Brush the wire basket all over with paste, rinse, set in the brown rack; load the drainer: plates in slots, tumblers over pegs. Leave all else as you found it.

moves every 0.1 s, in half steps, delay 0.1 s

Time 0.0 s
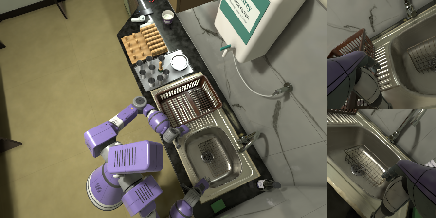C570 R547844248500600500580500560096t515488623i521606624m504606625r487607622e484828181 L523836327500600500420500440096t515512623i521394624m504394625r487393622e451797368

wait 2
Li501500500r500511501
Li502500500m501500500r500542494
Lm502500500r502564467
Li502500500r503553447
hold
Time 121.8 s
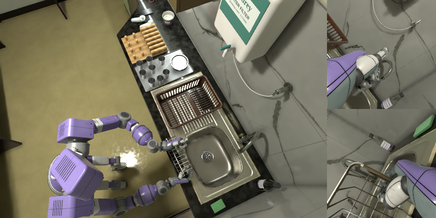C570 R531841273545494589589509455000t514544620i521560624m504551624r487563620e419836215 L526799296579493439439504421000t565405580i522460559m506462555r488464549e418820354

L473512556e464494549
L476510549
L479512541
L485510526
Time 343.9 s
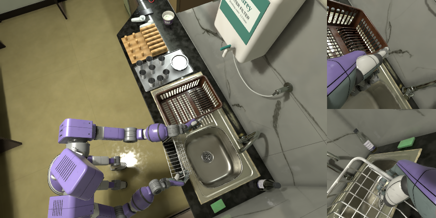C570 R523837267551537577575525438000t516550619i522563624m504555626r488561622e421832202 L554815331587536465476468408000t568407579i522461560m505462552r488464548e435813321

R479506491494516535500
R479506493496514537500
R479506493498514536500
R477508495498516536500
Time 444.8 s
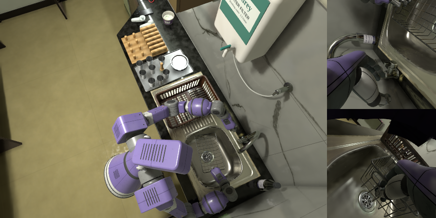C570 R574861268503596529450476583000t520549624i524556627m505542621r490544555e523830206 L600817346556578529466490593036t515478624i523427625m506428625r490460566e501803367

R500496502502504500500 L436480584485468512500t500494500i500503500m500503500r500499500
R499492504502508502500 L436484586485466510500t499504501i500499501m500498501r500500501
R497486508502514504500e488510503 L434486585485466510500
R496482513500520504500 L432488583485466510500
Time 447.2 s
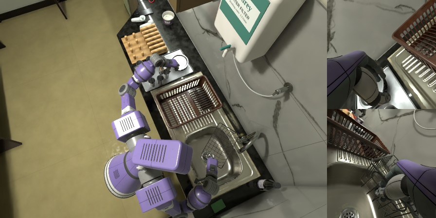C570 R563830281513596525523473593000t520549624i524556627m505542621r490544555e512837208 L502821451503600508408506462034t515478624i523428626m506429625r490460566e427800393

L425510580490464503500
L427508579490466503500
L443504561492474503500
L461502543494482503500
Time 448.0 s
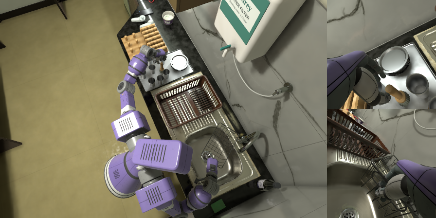C570 R563830281513596525522473594000t520549624i524556627m505542621r490544555e512837208 L485823470500600500422500437034t515478624i523428626m506429625r490460566e428794396

L502514500t500499500i500501500m500501500
L500530500
L500554500500500502500
L500570500
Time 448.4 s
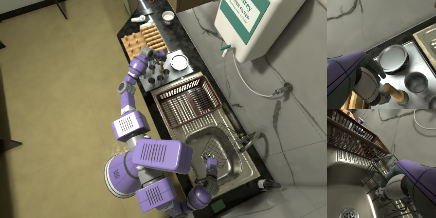C570 R563830281513596525522473594000t520549624i524556627m505542621r490544555e512837208 L485829470500600500422500437033t515477624i523429626m506429625r490460566e428797395

L500580500
L500578500
L500558500
L500534500
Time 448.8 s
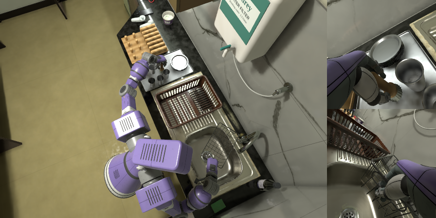C570 R563830281513596525522473594000t520549624i524556627m505542621r490544555e512837208 L485845470500600500422499437033t515477624i523429626m506429625r490460566e429803392

L500516500
hold
hold
hold
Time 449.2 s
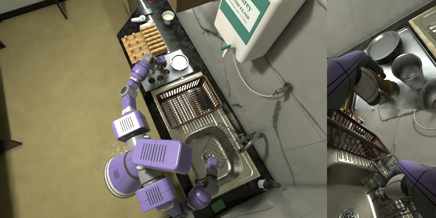C570 R563830281513596525522473594000t520549624i524556627m505542621r490544555e512837208 L485847470500600500422500437033t515477624i523429626m506429625r490460566e430804392

Lt500495500i500506500m500506500
Lt500489500i500511500m500511500
Lt500495499i500503499m500502499r500500499
Lt501485496i499508498m500507497r500500497
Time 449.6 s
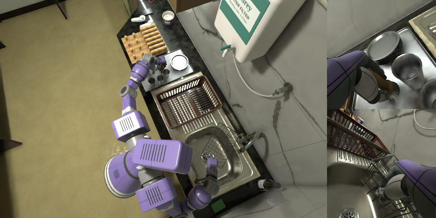C570 R563830281513596525522473594000t520549624i524556627m505542621r490544555e512837208 L485847470500600500422500437019t515471625i523437626m506436626r490460566e430804392

Lt500496499i500504499m500504499r500500499
Lt501486496i499511498m500510498r500500498
Lt502479493i498514496m499512496r500500497
Lt503477492i498512496
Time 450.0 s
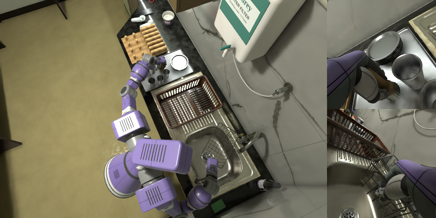C570 R563830281513596525522473594000t520549624i524556627m505542621r490544555e512837208 L485846470500600500422500437015t515469624i524439625m506439625r490460563e430804392

Lt503475491i498512496m499510496r500500497
Lt503473489i498514495m500510496r500500497
Lt504471488i498515494m500511496
L498500500i498516494r500499497
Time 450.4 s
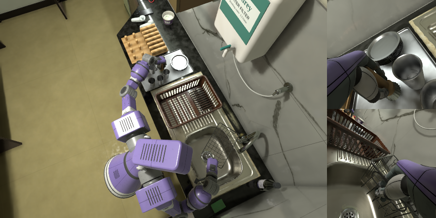C570 R563830281513596525522473594000t520549624i524556627m505542621r490544555e512837208 L485846470500600500422500437013t515468624i524438626m506440624r490460560e430804392

L500484498t503474489i497515494m500510496
L500458498t503476490m500509496r500499498
L500432500t502479492i497514495m500507497r500499498
L500418500t502481493i498514495m500506497
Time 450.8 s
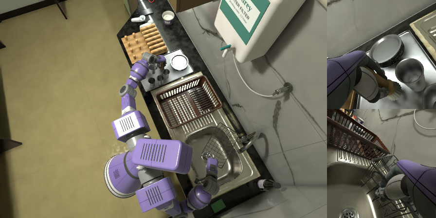C570 R563830281513596525522473594000t520549624i524556627m505542621r490544555e512837208 L485838470500600500422500437013t515467623i524438626m506441624r490458557e428801393

L503412494500502500500t502482493r500499499
L508414483500506500500t502483494i497513496m500506498r499499499
L520426465500510500500m500505498
L535442441500514498500
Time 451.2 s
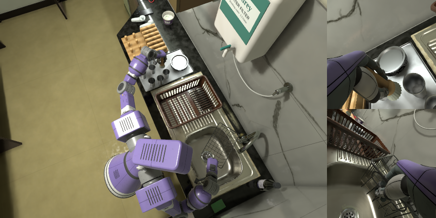C570 R563830281513596525522473594000t520549624i524556627m505542621r490544555e512837208 L487820466499600501420500440013t515467623i524438626m506441624r489457556e427795396

L547456424500514498500i497513495
Rm500495497 L554466417500510498500
R500498500502500498500 L558474414500508496500
L560478412498508496500
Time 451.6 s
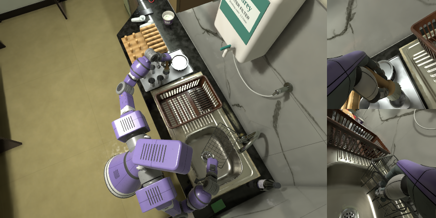C570 R563830281513596525522473594000t520549624i524556627m505542621r490544555e512837208 L498812448501600501415502447013t515468623i524438626m506441624r489457555e425797394

Rm500495496 L562480412498508496500t502481493i498514495m500506497
L562480414499506494500e516510500
L562484412499506494500e520510502
L561484410500506496500t502480493i497514495e525502505
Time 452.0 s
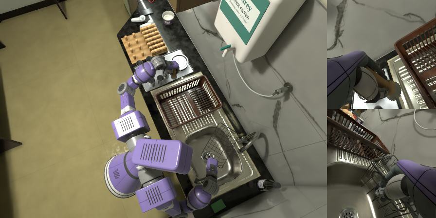C570 R563830281513596525522473594000t520549624i524556627m505542621r490544555e512837208 L512808429504600501413504451013t515467623i525438626m506441624r489457555e428799394

L562486412501506496500
L562486412501506496500
L562488414500506496500
L562486414
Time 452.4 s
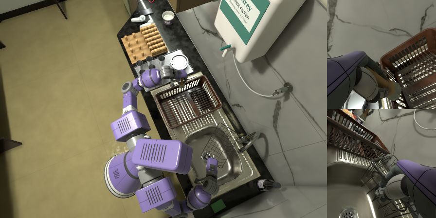C570 R563830281513596525522473594000t520549624i524556627m505542621r490544555e512837208 L525805410507600502411507455013t515467623i524438626m506441624r489457555e436798396

L562486412500504498500
L561486410502506498500
L560488412502508498500
L560488414502506498500
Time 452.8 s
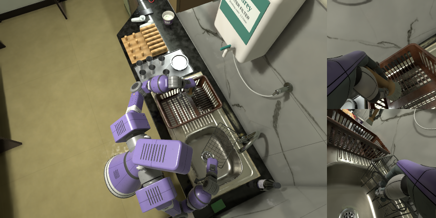C570 R563830281513596525522473594000t520549624i524556627m505542621r490544555e512837208 L538803391508600503409508458013t515467623i524438626m506441624r489457555e453800395

L553490427502506500500
L538494447
L520496469
hold
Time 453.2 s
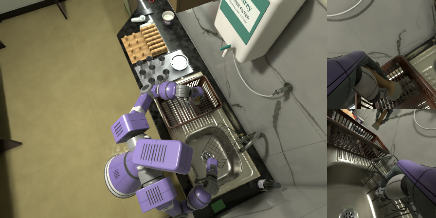C570 R563830281513596525522473594000t520549624i524556627m505542621r490544555e512837208 L547801379508600504408509461013t515467623i524438626m506441624r489457555e466801392

hold
Lt503480493i497515494m500506498
hold
Rm500495497
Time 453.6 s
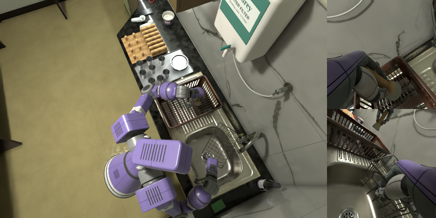C570 R563830281513596525522472594000t520549624i524556627m505542621r490544555e512837208 L547801379508600503408509461013t515468624i524438625m506441624r489457555e467802392

hold
B495501497
Rm500495496 B485502493
B474504488
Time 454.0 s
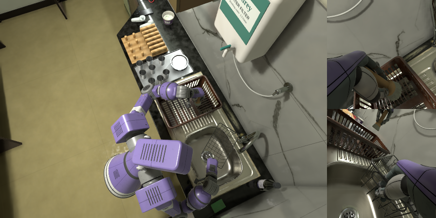C570 R561830279513596525523473593000t520549624i524556627m505542621r490544555e509837207 L546802377508600503408508462013t515468624i524438625m506441624r489457555e465802391

B465506483
B456508478
B448510475
B443511472
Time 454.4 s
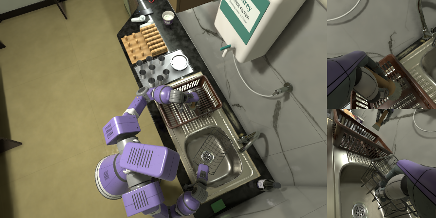C570 R543830268515596524529473592000t520549624i524556627m505542621r490544555e486837199 L534801367508600503406508467013t515468624i524438625m506441624r489457555e454802386

B439512470
B434512467
B433513467
B433513467
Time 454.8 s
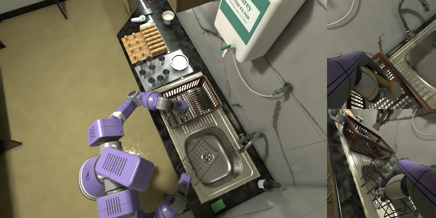C570 R514830254517596523538472588000t520549624i524556627m505542621r490544555e452837191 L514801353508600502403508477013t515468624i524438625m506441624r489457555e437802380

B436512469
B439511470
B445510472
B452509476
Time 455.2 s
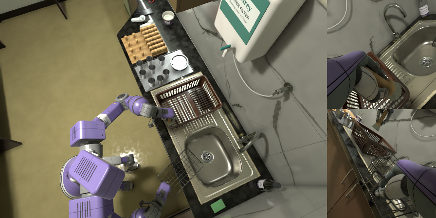C570 R485829243520596521545472585000t520549624i524556627m505542621r490544555e418837186 L494801342509600501401509485013t515468624i524438625m506441624r489457555e421802375

B459508480
B468506484
B479504489
B488502494
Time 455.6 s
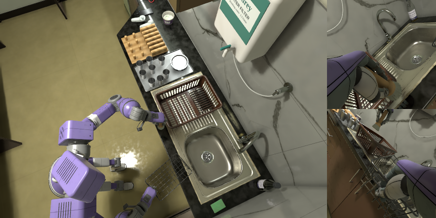C570 R469829238521596520550472582000t520549624i524556627m505542621r490544555e399837184 L483801337509600501401509490013t515468624i524438625m506441624r489457555e411802373

hold
L504502500
hold
hold
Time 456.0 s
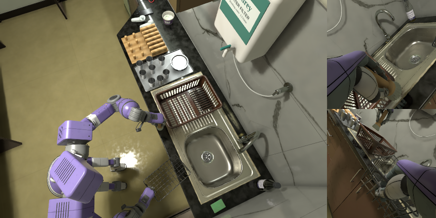C570 R469830238520596520550472582000t520549624i524556627m505542621r490544555e398837184 L483801336508600501401509491013t515468624i524438625m506441624r489457555e411802373

hold
hold
hold
R502498498 L508514487500496500500
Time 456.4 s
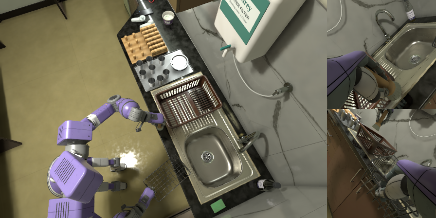C570 R469830238520596520550472582000t520549624i524556627m505542621r490544555e398837184 L483801336509600501401509491013t515468624i524438625m506441624r489457555e411802373

R501498496502502498500 L517532472500492502500
R503500494502504498500 L528552452500486504500t503480493i497516494m500505498
R503500492500506500500 L539564439502482504500
R504498487500508500500 L542570428502478504500
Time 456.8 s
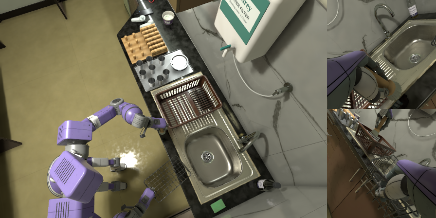C570 R469830237521596519552473581000t520549624i524556627m505542621r490544555e398837184 L489811327506600502402506481013t515468624i524438625m506441624r489457555e417806365

R508498483502508498500 L543572426502474504500
R508498483502508498500 L540574433502474504500
R508498483502510498500 L537582439502474504500
R508498483500510498500 L527586456502480502500
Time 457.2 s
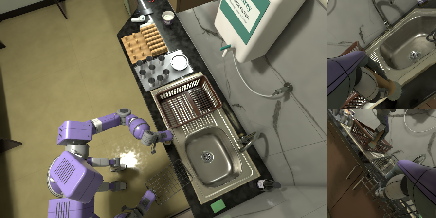C570 R471830233522596518557472577000t520549624i524556627m505542621r490544555e396837183 L497828313502600505407503463013t515468624i524438625m506441624r489457555e425813350

R506498485500510498500 L518590470500486502500
R504498487502508498500 L508576487
R505498491502506500500 L501560496e486516500
R503498494 L498538500
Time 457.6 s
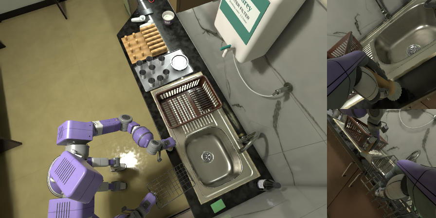C570 R472829230523596517562472574000t520549624i524556627m505542621r490544555e396837183 L500844308500600505410503457013t515468624i524438625m506441624r489457555e423818344

R501498496500502498500 L500522502
hold
R500500500
hold
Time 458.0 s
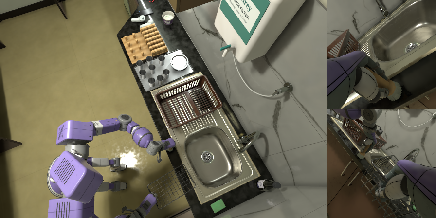C570 R473829230523596516562472573000t520549624i524556627m505542621r490544555e396837183 L500847308501600505410503457013t515468624i524438625m506441624r489457555e422819345

hold
R500498500 Lt502485496i497513496m500503499
Lt501495499i499504499m500501500
Lt500501500i500499500m500499500
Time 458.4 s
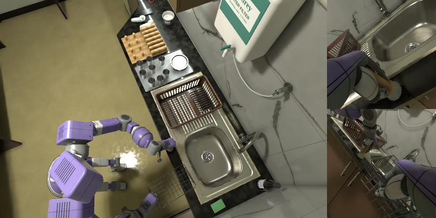C570 R473830230523596516562472573000t520549624i524556627m505542621r490544555e396837183 L500847309501600505410503457014t515468624i524438626m506441624r489457555e422819345

Li500499500
Lt500501500i500498500m500498500
Lt500502500i500498500m500497500
Lt500506499i500494499m500492500r500501502
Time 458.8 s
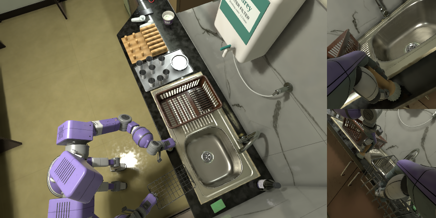C570 R473830230523596516562472573000t520549624i524556627m505542621r490544555e396837183 L500847309501600505410503457018t515470624i524435626m506439624r489457555e422819345

Lt500511500i500490500m500488501r500501505
Lm500489501r501503506
Lt500506501i499495500r501502507
Lr501501505
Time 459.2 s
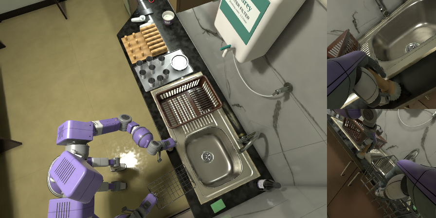C570 R473830230523596516562472573000t520549624i524556627m505542621r490544555e396837183 L500847309501600505410503457039t515480624i524426626m506427625r490460562e422819345

Lr500500504
hold
hold
Lr500500501
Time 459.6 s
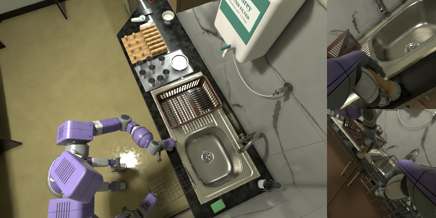C570 R473830230523596516562473573000t520549624i524556627m505542621r490544555e396837183 L500847309501600505410503457040t515481625i523426625m506426625r490460565e422819345

L498492500
L498478500
L500452500
L500428500
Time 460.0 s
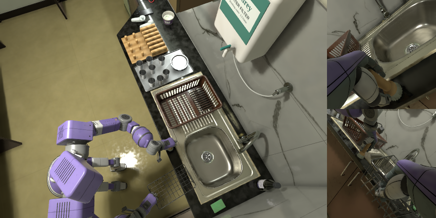C570 R473830230523596516562473573000t520549624i524556627m505542621r490544555e396837183 L499842309501600505410503457040t515481625i523426625m506426625r490460566e424818345

L500414500
L500416500
L500434500
L500456500
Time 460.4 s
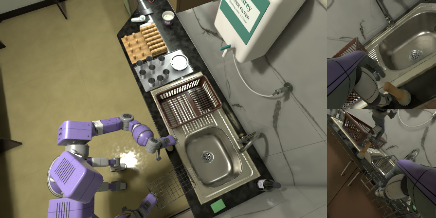C570 R473830230523596516562472573000t520549624i524556627m505542621r490544555e396837183 L499825309501600505410503457040t515481625i523426625m506426625r490460566e429811344

L500476500
hold
hold
hold
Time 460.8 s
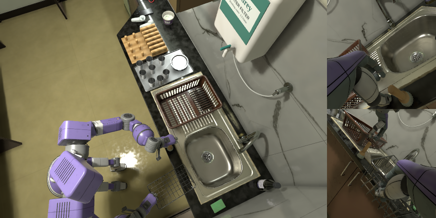C570 R473830230523596516562473573000t520549624i524556627m505542621r490544555e396837183 L499822309501600505410503457040t515481625i523426625m506426625r490460566e430810344

Lt504498500i501496500m500499500
Lt529483498i502480500m500487503r500501506
Lt549462485i502458493m500460501r498492533
Lt549443468i502442478m499439490r495451553
